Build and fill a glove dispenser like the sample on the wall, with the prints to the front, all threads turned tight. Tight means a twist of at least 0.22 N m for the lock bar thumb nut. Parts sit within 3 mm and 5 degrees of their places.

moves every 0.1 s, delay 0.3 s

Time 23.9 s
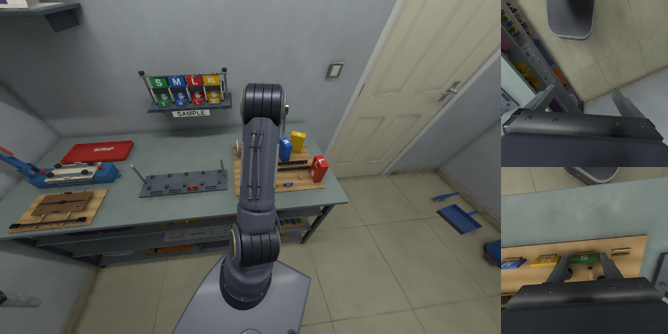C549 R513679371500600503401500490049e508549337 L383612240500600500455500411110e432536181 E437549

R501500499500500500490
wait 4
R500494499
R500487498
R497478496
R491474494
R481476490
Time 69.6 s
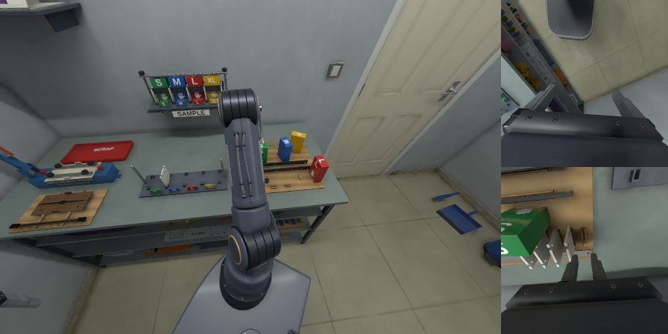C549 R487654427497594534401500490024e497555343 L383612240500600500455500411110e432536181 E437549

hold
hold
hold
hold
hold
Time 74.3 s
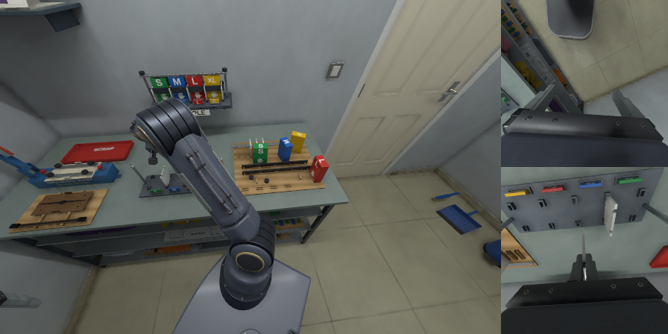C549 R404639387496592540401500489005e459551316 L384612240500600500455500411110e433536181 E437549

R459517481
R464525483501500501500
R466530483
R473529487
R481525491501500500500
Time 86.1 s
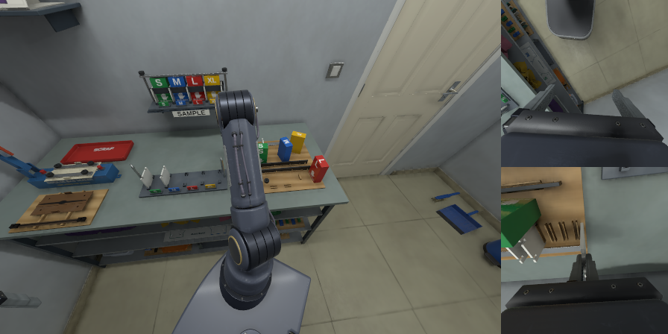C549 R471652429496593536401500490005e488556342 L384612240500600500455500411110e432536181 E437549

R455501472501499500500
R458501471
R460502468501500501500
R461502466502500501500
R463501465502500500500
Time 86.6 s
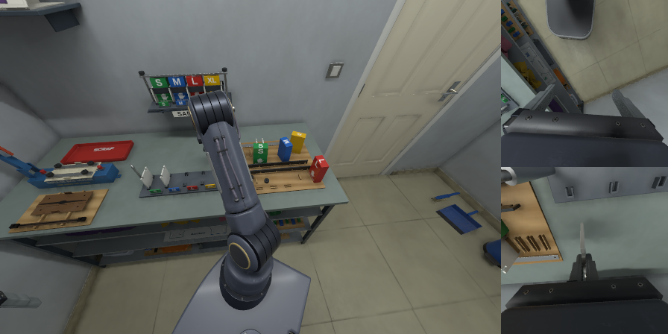C549 R446654416496592538401500489005e475554334 L384612240500600500455500411110e433536181 E437549

R465501463
R466502461501500500500
R471503463501500500500
R475504467
R482505475501500500500
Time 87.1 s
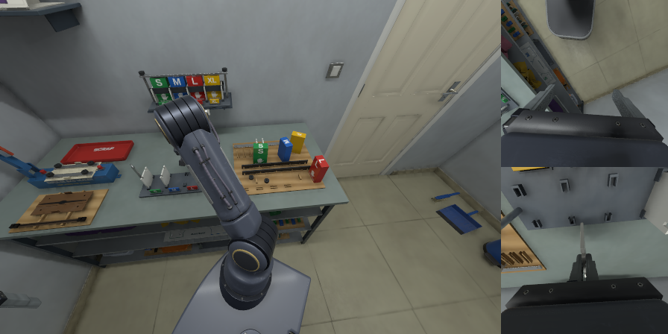C549 R425655397496591541401500489005e462552322 L384612240500600500455500411110e433536181 E437549

R490505485
R496504492
R499503497
hold
hold
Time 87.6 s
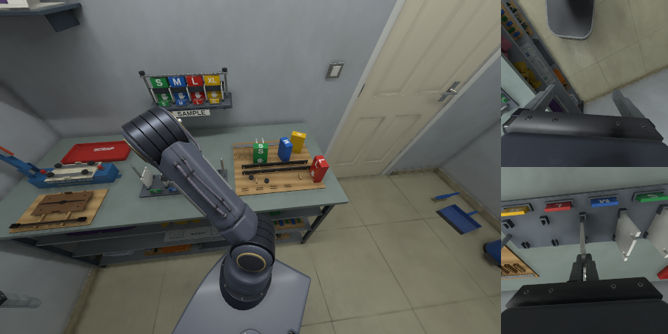C549 R415658384496591542401500489005e455553314 L384612240500600500455500411110e433536181 E437549

hold
hold
hold
R502499500
hold
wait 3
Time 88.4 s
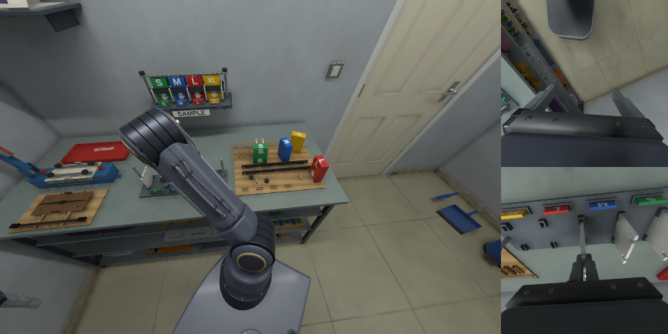C549 R415658384496591542401500489005e455553314 L384612240500600500455500411110e433536181 E437549

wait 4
R501504499
R501508499500500501500
R501508500
R501506500
R501503497
R501501496
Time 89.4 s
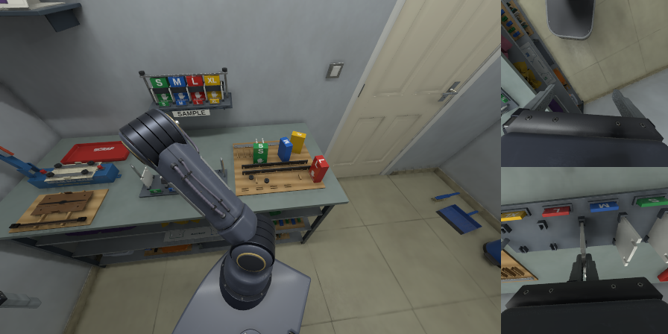C549 R415661384495591542401500489005e454554314 L384612240500600500455500411110e433536181 E437549

R500500497499500500500
R500501500497500499500
R500503501495500499500
R501504502494500500500
R501504502496499500500
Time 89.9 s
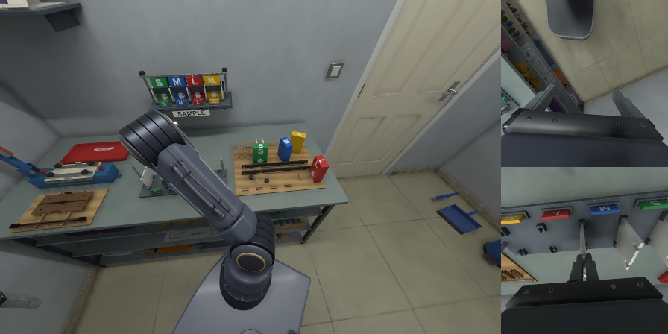C549 R415663383496591540401500489005e454555315 L384612240500600500455500411110e433536181 E437549

R501504501497500500500
R500503501
hold
hold
hold
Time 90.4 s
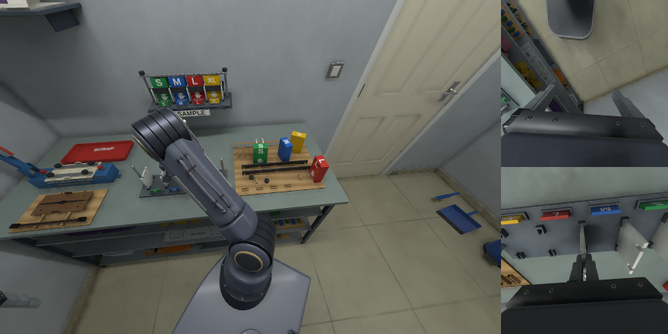C549 R415665384496594534401500489005e455557321 L384612240500600500455500411110e433536181 E437549

R501500500500499500511
hold
R501500500500500501500
hold
hold
hold
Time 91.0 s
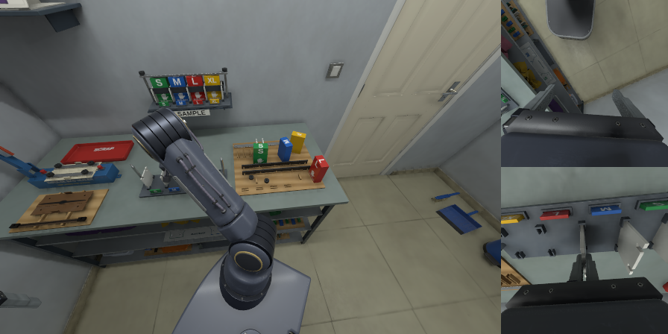C549 R415665385496594534401500489005e455557321 L384612240500600500455500411110e433536181 E437549

hold
hold
hold
hold
R501497499
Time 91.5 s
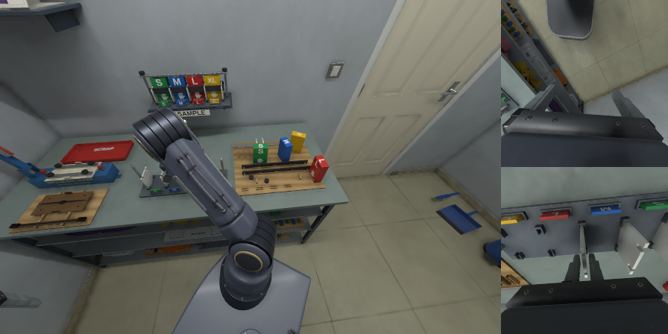C549 R415665385496594534401500489016e455557321 L384612240500600500455500411110e433536181 E437549

R501494499
R501488499
R500482499
R500477500
R501476499
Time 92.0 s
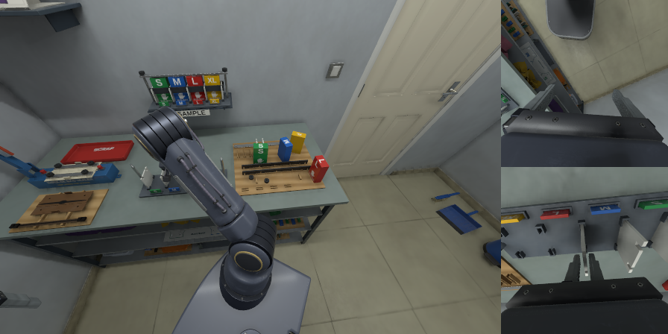C549 R415663384496594534401500489016e456556320 L384612240500600500455500411110e433536181 E437549

R501479499
R501486500
R501492500
hold
hold
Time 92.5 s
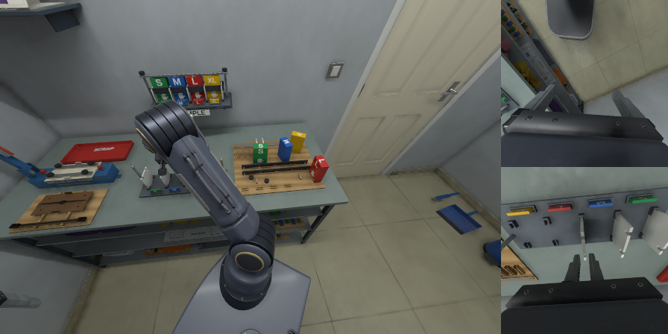C549 R415652384496594534401499489016e461551318 L384612240500600500455500411110e433536181 E437549

hold
B502497500
B511489498
B522479496
R499502504 B531471495
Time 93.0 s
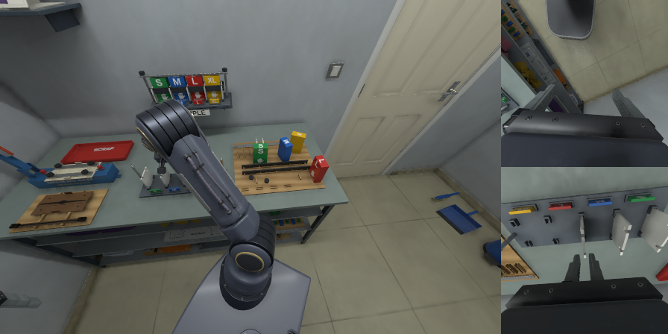C549 R415652385496594534401499489016e461551319 L384612240500600500455500411110e433536181 E437549

B533468494
B529472495
B519481497
hold
hold
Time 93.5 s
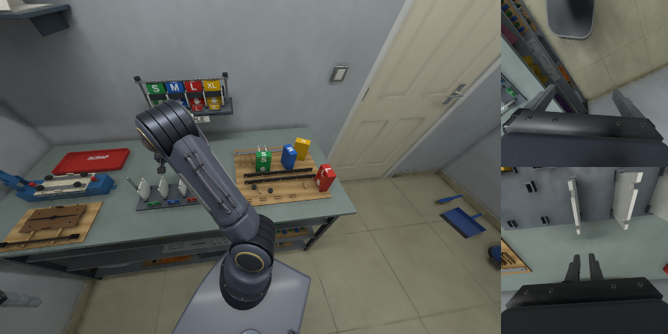C549 R415653384496594533401500489016e461551317 L384613239500600499455500411110e433536180 E437549

hold
hold
hold
hold
hold
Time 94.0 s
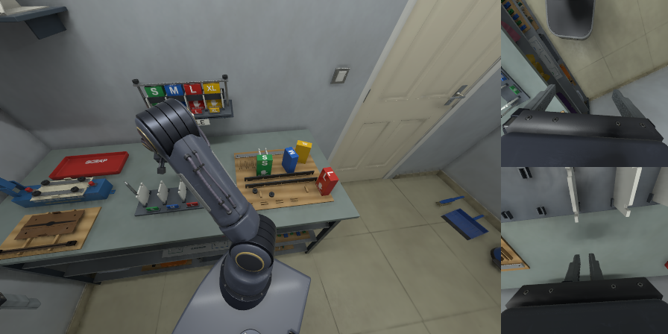C549 R415652385496594534401499489016e461551318 L384612240500600500455500411110e433536181 E437549

hold
hold
hold
R506499501
R513499503499500500508
R523500507498500500500
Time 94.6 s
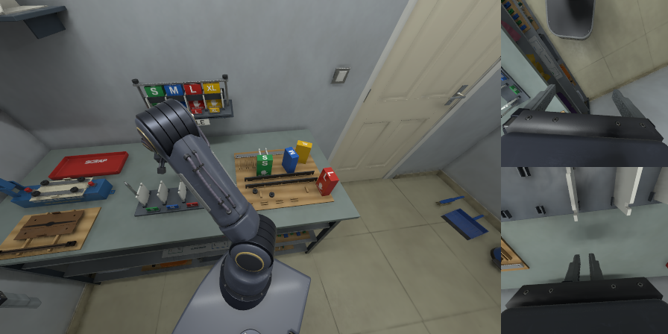C549 R415652384496594534401499489016e461551318 L384612240500600500455500411110e433536181 E437549

R532500510497500500500
R540500513496500499500
R545501514495500499500
R547501514495500500500
R548500515495500500500
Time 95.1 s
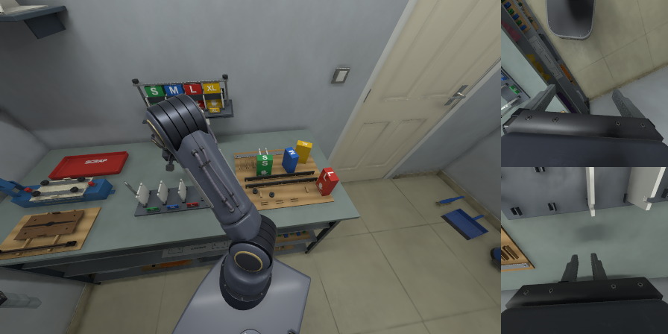C549 R426652388496595530401499489024e469548323 L384612240500600500455500411110e433536181 E437549

R548500515496499499500
R548500514496499499500
R547500514495500499500
R548500515495500499500
R547500515495500499500
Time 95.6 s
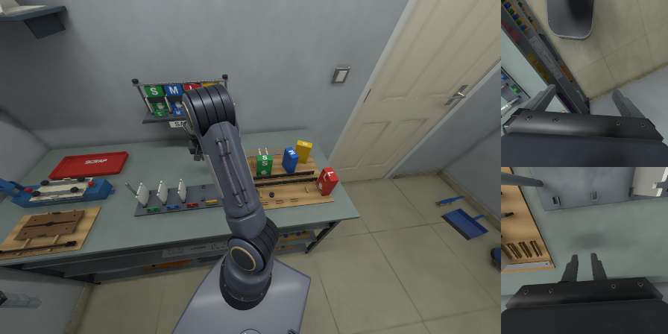C549 R452653397497598522401500488024e484547330 L384612240500600500455500411110e433536181 E437549

R548500515495500499500
R548501515496500500500
R547501514496500500500
R547500514496500499500
R548500514495500499500
